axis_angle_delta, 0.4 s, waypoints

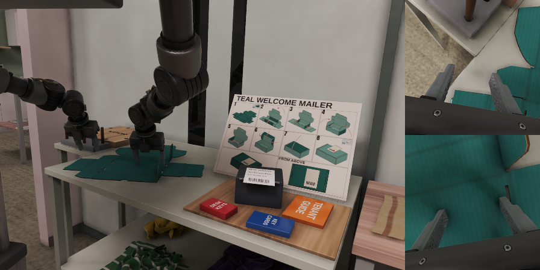R 593 -54 17, 38 3 -92, 9 -100 0, 82. L 640 213 40, 47 4 -88, 9 -100 0, 55. Base. Camera -385 -405 350, 96 16 -22, 17 -99 3

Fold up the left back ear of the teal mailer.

right position: -0.1 -0.1 -1.2; rotation: -0.12 0.99 -0.01 0.8; gripper: 8.2
left position: 0.3 0.0 -0.3; rotation: 0.64 0.67 0.38 0.2
base: 0.0 0.0 0.0
